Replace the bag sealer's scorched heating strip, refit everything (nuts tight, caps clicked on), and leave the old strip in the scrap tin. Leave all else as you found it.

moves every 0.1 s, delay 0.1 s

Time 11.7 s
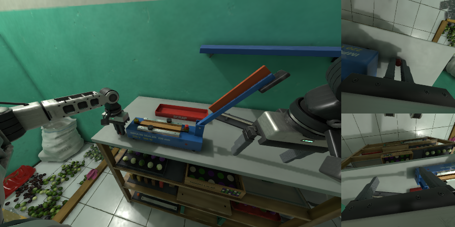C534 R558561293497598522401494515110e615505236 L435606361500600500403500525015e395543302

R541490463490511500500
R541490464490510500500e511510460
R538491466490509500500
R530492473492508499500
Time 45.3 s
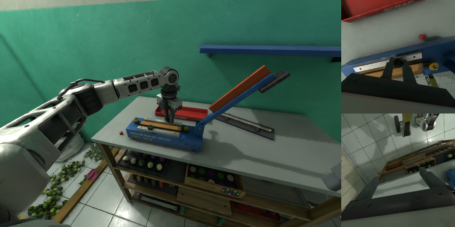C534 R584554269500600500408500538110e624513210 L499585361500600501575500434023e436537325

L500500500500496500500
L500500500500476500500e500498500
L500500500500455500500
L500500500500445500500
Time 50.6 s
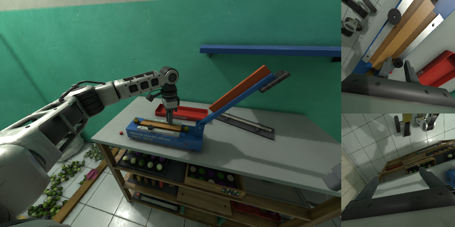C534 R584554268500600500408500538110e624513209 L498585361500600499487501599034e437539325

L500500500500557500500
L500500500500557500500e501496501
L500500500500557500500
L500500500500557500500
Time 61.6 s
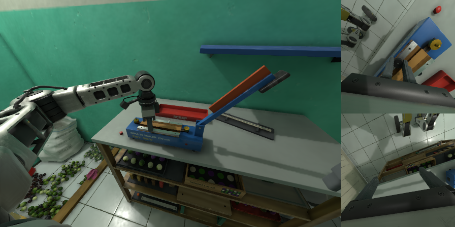C534 R584554269500600500408500538110e624513210 L477586349500600500469500595023e413539317

L500500501500443500500e500500500
L501500501500443500500
L501500501500442500500
L500500501500442500500e500499500
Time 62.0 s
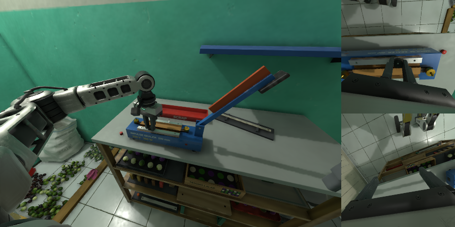C534 R584554269500600500408500538110e624513210 L477586349500600500408500540023e413540317

L500500501500443500500
L500500501500443500500
L500500501500443500500
L500500501500443500500e499498500
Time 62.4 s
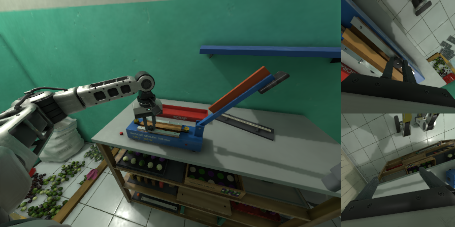C534 R584555269500600500408500538110e624513210 L477586349500600500409500458023e413540317

L500500501500443500500
L500500501500443500500
L500500501500443500500
L500500501500455500500
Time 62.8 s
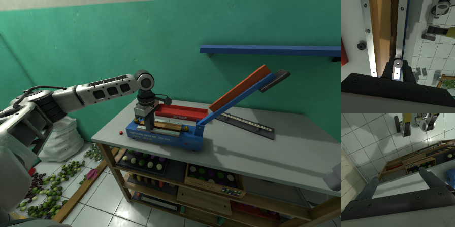C534 R584554268500600500408500538110e624513210 L477585349500600500470500405023e413539317

L500500501500477500500
hold
hold
L500500501500500500511
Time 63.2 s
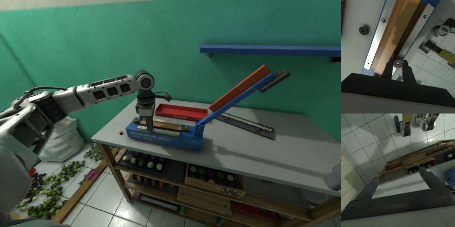C534 R584554268500600500408500538110e624513210 L477585349500600500501500400023e413540317

hold
hold
hold
L500500499500505500500
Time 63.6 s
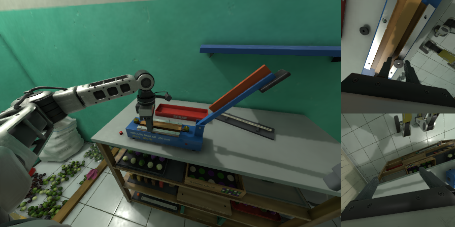C534 R584554268500600500408500538110e624513209 L477585349500600500501500400034e413540317

L500500499500524500500
L500500500500545500500
L500500500500555500500e500497500
L500500500500557500500
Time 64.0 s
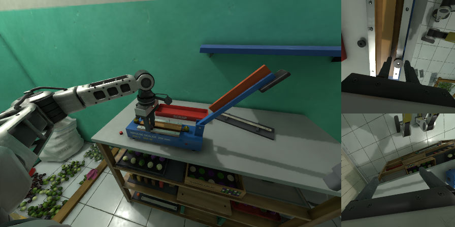C534 R584554268500600500408500538110e624513210 L477585349500600500458500409034e413540317

L499500500500557500500
L499501500500557500500
L500500500500557500500
L500500500500558500500e501496501
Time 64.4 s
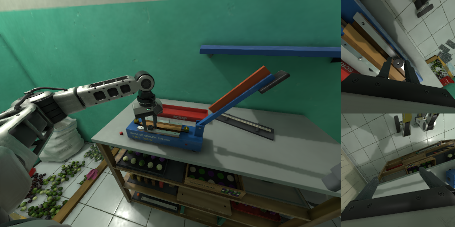C534 R584554268500600500408500538110e624513209 L477586349500600500404500471034e413540317

L500500500500558500500
L500499500500557500500
L500500500500557500500
L500500500500557500500
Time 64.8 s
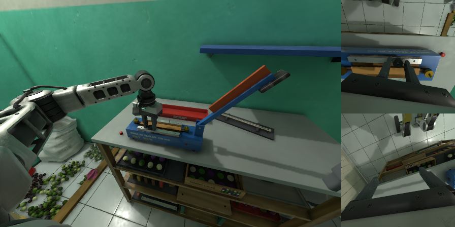C534 R584554268500600500408500538110e624513209 L477586349500600500415500553034e413539317

L500500500500557500500e500498500
L500500500500558500500
L500500500500558500500
L500500500500557500500
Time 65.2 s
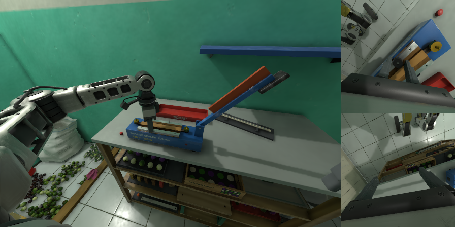C534 R584554269500600500408500538110e624513210 L477586349500600500483500599034e413539317

L500500500500557500500e499496500
L500500500500557500500
L500500500500557500500
L500500500500557500500
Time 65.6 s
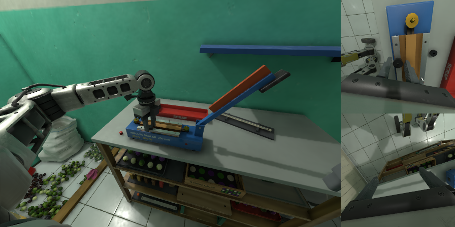C534 R584554268500600500408500538110e624513209 L477585349500600500562500578034e413538317

L500500500500558500500
L500500500500558500500
L500500500500557500500e500498500
L500500500500557500500
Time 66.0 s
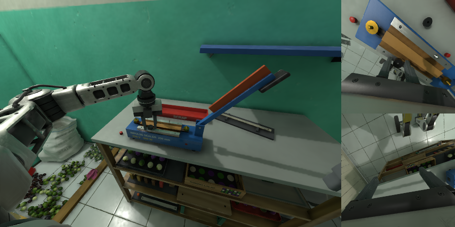C534 R584554268500600500408500538110e624513209 L477586349500600500600500505034e413539317

L500500500500557499500
L500501500500553499500
L500500500500534500500
L500499500501513500466
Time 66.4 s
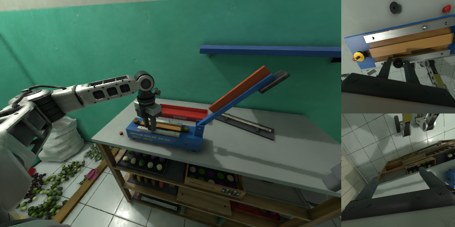C534 R584554268500600500408500538110e624513209 L477586349501600500574499433034e413539317

hold
hold
hold
L500500501500496500500
L500500501500476500500e499496500
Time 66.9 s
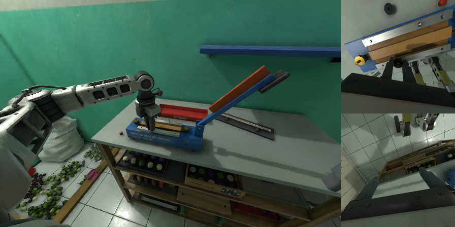C534 R584554268500600500408500538110e624513209 L477586349500600500571500429023e413539317

L500500501500455500500
L500500500500445500500
L500500500500443500500
L500500500500443500500
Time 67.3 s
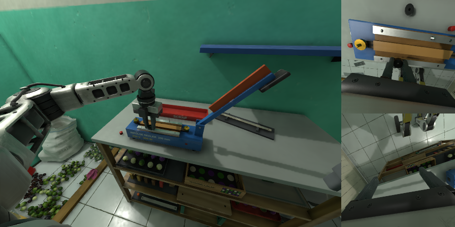C534 R584554268500600500408500538110e624513210 L477585349500600500597500476023e413537317

L500500501500442500500
L500500501500442500500e500499500
L500500500500443500500
L500500500500443500500
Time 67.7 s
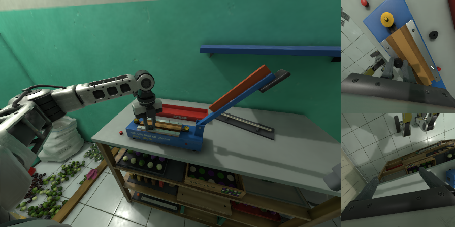C534 R584554269500600500408500538110e624513210 L477585349500600500582500557023e413538317

L500500500500442500500
L500500501500442500500e500500500
L500500501500443500500
L500500501500443500500
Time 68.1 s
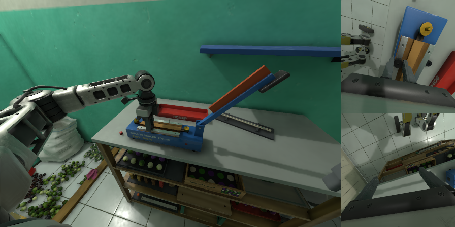C534 R584554269500600500408500538110e624513210 L477586349500600500512500599023e413539317

L500500501500443500500e500500500
L500500501500442500500
L500500501500442500500
L500500501500442500500e500500500
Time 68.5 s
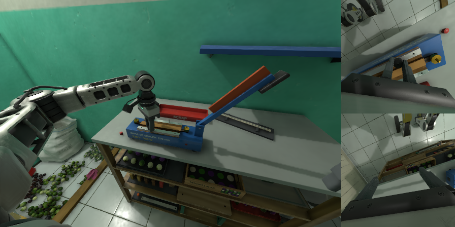C534 R584554269500600500408500538110e624513210 L477586349500600500434500575023e413539317

L500500501500443500500
L500500501500443500500
L500500501500442500500
L500500501500442500500e499497500
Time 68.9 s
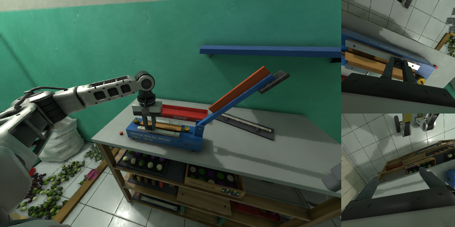C534 R584554269500600500408500538110e624513210 L477586349500600499400500500023e413540317

L500500501500443500500
L500500501500443500500
L500500501500442500500
L500500501500442500500
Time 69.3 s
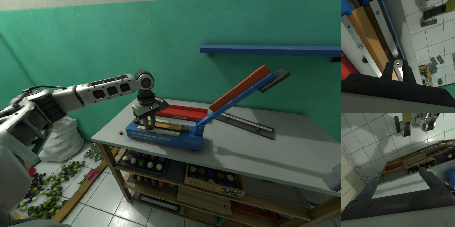C534 R584554268500600500408500538110e624513210 L477585349500600500434500425023e413539317

L500500501500446500500
L500500501500466500500
hold
L500500501500498500500
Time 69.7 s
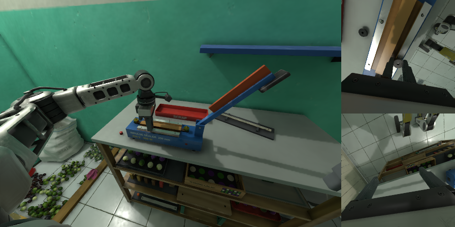C534 R584554268500600500408500538110e624513210 L477585349501600500499500400023e413540317

hold
hold
L500500501500500500511
hold
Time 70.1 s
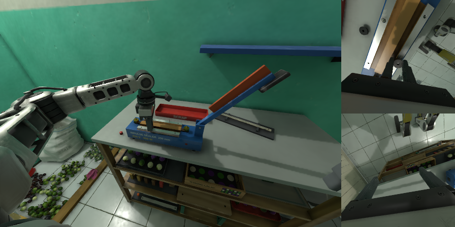C534 R584554268500600500408500538110e624513210 L477585349501600500501500400023e413540317

hold
L500500500500501500500
L500500499500505500500
L500500500500524500500e500497500
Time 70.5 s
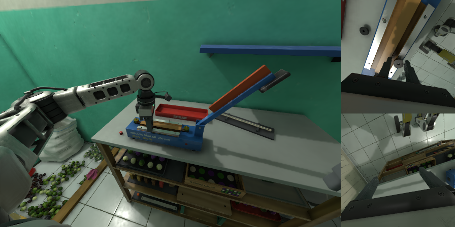C534 R584554268500600500408500538110e624513210 L477585349501600500500500400034e413540317

L500500500500544500500
L500500500500555500500
L500500500500557500500
L500500500500557500500e501497501
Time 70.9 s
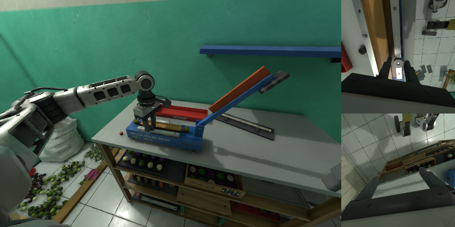C534 R584554269500600500408500538110e624513209 L477586349500600500440500420034e413540317

L500500500500557500500
L500500500500558500500
L500500500500558500500
L500500500500557500500
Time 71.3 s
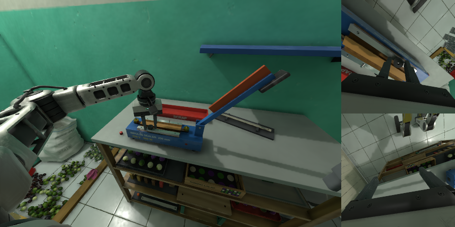C534 R584554268500600500408500538110e624513209 L477585349500600500400500492034e413539317

L500500500500557500500e500498500
L500500500500557500500
L499500500500557500500
L499500500500557500500
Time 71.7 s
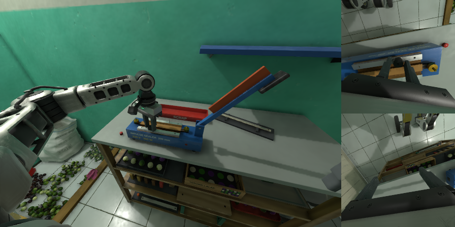C534 R584554269500600500408500538110e624513210 L477586349500600500428500569034e413539317

L500500500500558500500e499496500
L500500500500558500500
L500499500500557500500
L500500500500557500500
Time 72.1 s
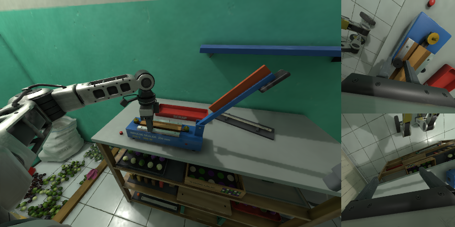C534 R584554268500600500408500538110e624513210 L477585349500600500504500600034e413538317

L500501500500557500500
L500500500501557500500
L500500500501557500500e500498500
L500500500500558500500
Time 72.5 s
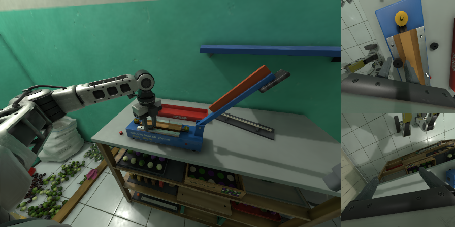C534 R584554268500600500408500538110e624513209 L477585349500600501577500563034e413539317

L500500500500558500500
L500500500500557500500
L500500500500557500500e500498500
L500500500500557500500
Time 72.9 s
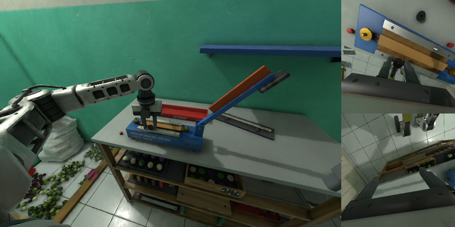C534 R584554268500600500408500538110e624513209 L477586349500600500599500484034e413539317

L500500500500554500500
L500500500500534500500
L501500500500513500466
hold
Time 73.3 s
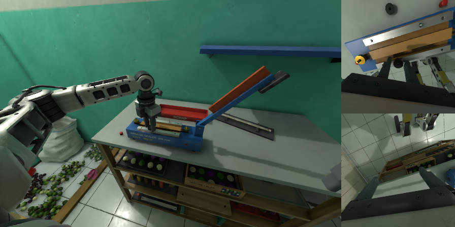C534 R584555268500600500408500538110e624513209 L477586349500600500571500430034e413539317

L500500500
hold
L500500500500495500500
L500500500500476500500
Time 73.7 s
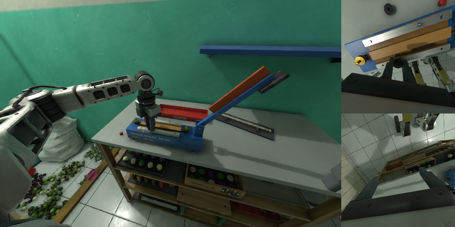C534 R584554268500600500408500538110e624513209 L477586349500600500571500430023e413539317

L500500500500455500500e499496500
L500500500500445500500
L500500500500443500500
L500500500500443500500
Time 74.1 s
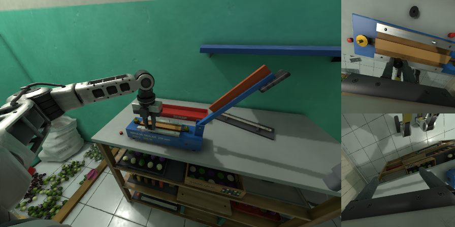C534 R584554268500600500408500538110e624513209 L477585349500600500599500487023e413537317

L500500500500443500500
L500500500500443500500
L500500500500442500500
L501500500500442500500e500499500
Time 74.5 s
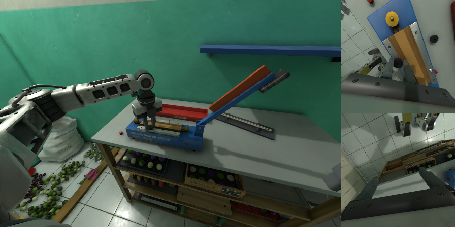C534 R584554268500600500408500538110e624513210 L477585349500600500576500565023e413538317

L501500500500443500500
L501500500500443500500
L501500500500443500500
L501500500500443500500e501497501
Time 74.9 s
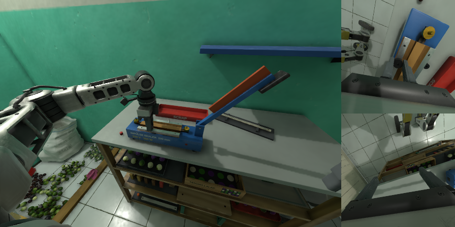C534 R584554269500600500408500538110e624513210 L477586349500600500501500600023e413539317

L501500501500442500500
L501500501500442500500
L501500501500443500500
L501500501500443500500
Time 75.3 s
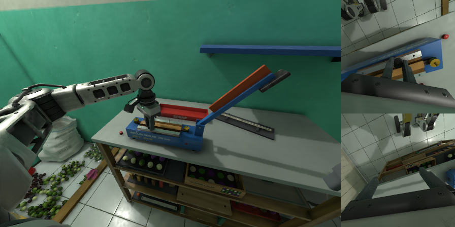C534 R584553268500600500408500538110e624513210 L477585349499600500426499567023e413538317

L501500501500442500500
L501500501500442499500e500498500
L500500501500442499500
L500500501500443499500
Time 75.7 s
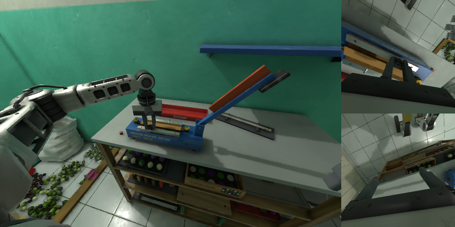C534 R584554269500600500408500538110e624513210 L477585349499600499401499489023e413539317

L500500501500443500500
L500500501500442500500
L500500501501442500500
L500500501501443500500e498499499
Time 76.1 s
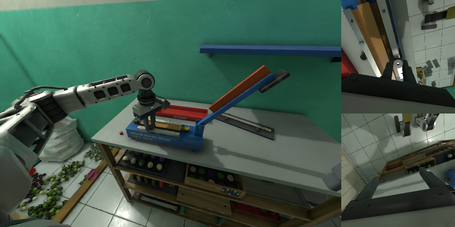C534 R584554268500600500408500538110e624513210 L477585349500600499442499418023e414540317

L500500501501447500500
L500500501501466500500
L499500501500487500500
hold
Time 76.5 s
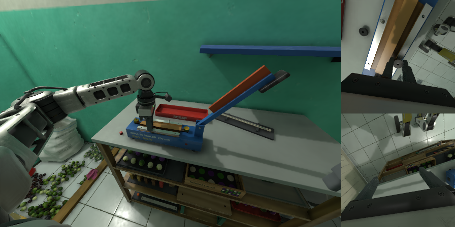C534 R584554268500600500408500538110e624513210 L477585349500600499500499400023e413540317

hold
L500500501501500500511
hold
hold
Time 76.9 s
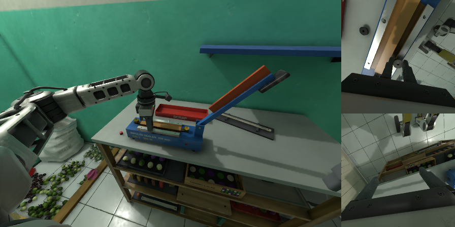C534 R584554268500600500408500538110e624513210 L477585349500600500501500400034e413540317

hold
L500500499500513500500
L499500499500535500500
L499500500500551500500
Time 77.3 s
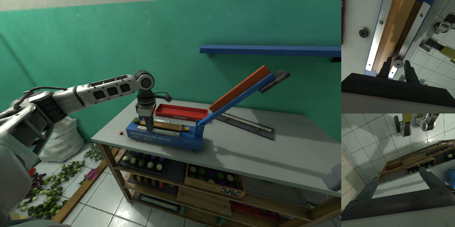C534 R584554268500600500408500538110e624513209 L477585349501600500487500401034e413540317

L500500500500557500500e501496501
L501500500500558500500
L500500500500557500500
L500500500500557500500
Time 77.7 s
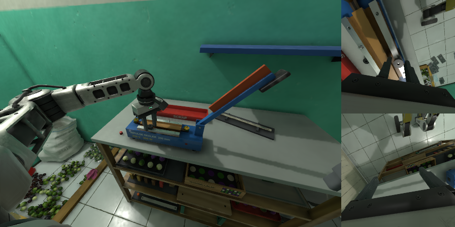C534 R584554268500600500408500538110e623513210 L477585349501600500418500443034e413539317

L500500500500557500500
L500500500500557500500e502498501
L500500500500558501500
L500500500500558500500
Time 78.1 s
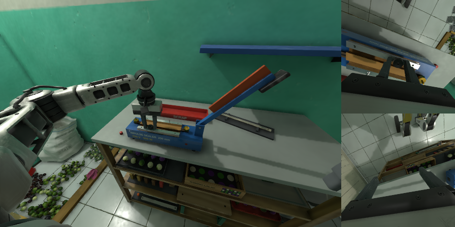C534 R584554269500600500408500538110e624513210 L477585349500600500403500523034e413539317

L500500500500557500500
L500500500500557500500e499496500
L500500500500557500500
L500499500500557500500
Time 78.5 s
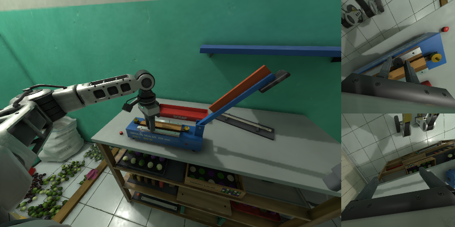C534 R584554268500600500408500538110e624513209 L477585349500600500453500588034e413538317

L499500500500557500500
L500500500500558500500
L500500500500558500500
L500500500500557500500e500497500
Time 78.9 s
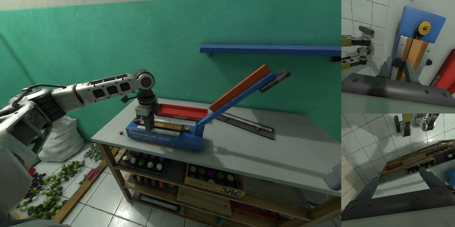C534 R584553268500600500408500538110e624513210 L477585349500600500535500594034e413538317

L500501500500557500500
L500500500501557500500
L500500500500557500500
L500500500500557500500
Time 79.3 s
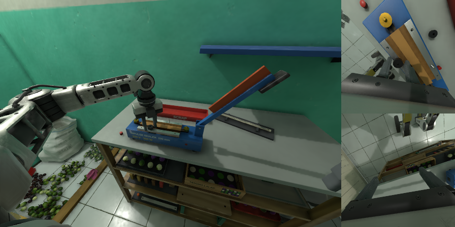C534 R584554269500600500408500538110e624513209 L477585349500600501593500536034e413538317

L500500500500558500500e499496500
L500500500500558500500
L500499500500557500500
L501500500500544500500
